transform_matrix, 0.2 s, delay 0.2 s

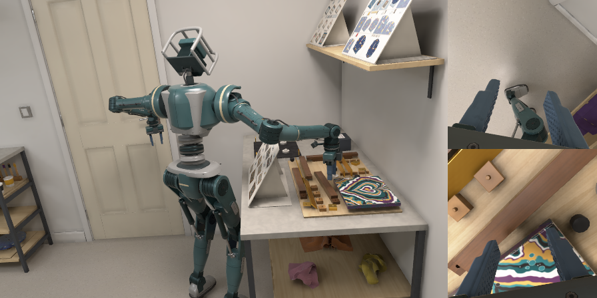R 145 -658 84, 0 0 -100, 100 5 0, 54. L 257 551 81, 0 -1 -100, 81 -58 1, 52. Base. Camera -1309 -1131 770, 76 56 -33, 55 -83 -11
right matrix: -0.055 0.999 -0.001 0.145 0.998 0.055 -0.003 -0.658 -0.003 -0.001 -1.000 0.084; gripper: 0.054
left matrix: 0.580 0.815 -0.001 0.257 0.815 -0.580 -0.011 0.551 -0.010 0.006 -1.000 0.081; gripper: 0.052
base: 0.000 0.000 0.000

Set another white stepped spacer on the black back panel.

right matrix: -0.055 0.999 0.001 0.145 0.998 0.055 -0.003 -0.658 -0.003 0.001 -1.000 0.084
left matrix: 0.580 0.815 -0.002 0.257 0.815 -0.580 -0.010 0.551 -0.010 0.004 -1.000 0.081
base: -0.005 -0.009 0.140
